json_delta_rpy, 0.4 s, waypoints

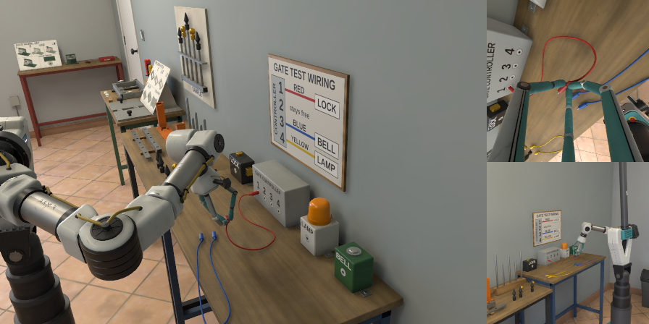R 591 -140 80, 33 17 -93, -93 -13 -36, 4, tips 0 -12 198, 3 5 197, -5 6 197. Base. Camera 389 -1188 720, 23 89 -39, 96 -27 -7

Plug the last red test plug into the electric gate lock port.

{"arm": {"position": {"x": 3.6, "y": 113.8, "z": 7.4}, "rotation": {"roll": 15.9, "pitch": -8.9, "yaw": -22.8}, "grip": 0.15, "thumb": {"thumb_x": 0.0, "thumb_y": 23.6, "thumb_z": -9.6}, "index": {"index_x": -23.8, "index_y": -17.0, "index_z": -13.9}, "middle": {"middle_x": 25.0, "middle_y": -18.0, "middle_z": -14.0}}, "base": {"forward": 0.0, "left": 0.1, "turn_left": 0.0}}
